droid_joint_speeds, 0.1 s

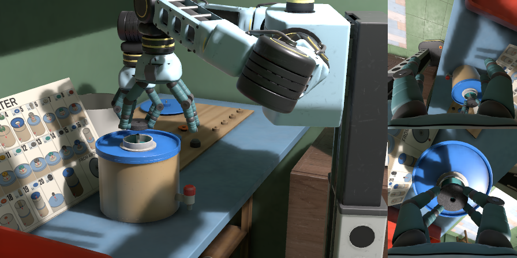R joints 96 10 -89 93 -85 92 68, 414 40 218, 0 -1 -100, -97 -25 0, 37, tips 19 -28 131, 19 25 130, -19 28 131, -19 -24 130. L joints 137 81 -113 132 -69 102 49, 329 285 296, 0 0 -100, 100 -5 0, 112, tips 18 66 131, 19 -66 131, -19 -66 131, -19 66 131. Torso joints 771. Base. Camera 182 1366 640, 7 -95 -31, -100 -8 1

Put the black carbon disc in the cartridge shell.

[-0.08, -0.01, -0.07, 0.00, -0.09, -0.08, 0.00, 0.81, 0.000, 0.000, 0.000, 0.000, 0.000, 0.000, 0.000, 0.000, 0.000, 0.000, 0.000, 0.000, 0.00, 0.00, 0.00, 0.00, 0.00, 0.00, 0.00, 0.00, 0.000, 0.000, 0.000, 0.000, 0.000, 0.000, 0.000, 0.000, 0.000, 0.000, 0.000, 0.000, 0.000, 0.000, 0.000, 0.00]
